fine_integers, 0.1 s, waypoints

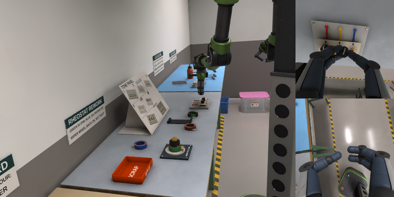R 342 -559 229, 31 -40 -87, -85 -52 -7, 13, tips 0 -16 130, 12 14 131, -12 14 130. L 522 -94 87, 4 2 -100, 57 -82 1, 9, tips 0 13 144, 12 -14 146, -12 -12 146. Base. Camera -645 1242 572, 77 -58 -28, -62 -78 -9
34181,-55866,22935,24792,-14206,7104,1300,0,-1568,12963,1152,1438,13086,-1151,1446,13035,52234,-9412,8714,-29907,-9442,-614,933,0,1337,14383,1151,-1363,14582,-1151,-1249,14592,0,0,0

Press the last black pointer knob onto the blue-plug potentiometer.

34179,-55846,22951,24789,-14201,7111,1232,0,-1583,12968,1152,1479,13094,-1152,1435,13042,53300,-12562,7922,-29039,-10610,275,0,0,-509,13533,1152,333,13852,-1151,406,13859,-1,-30,-2
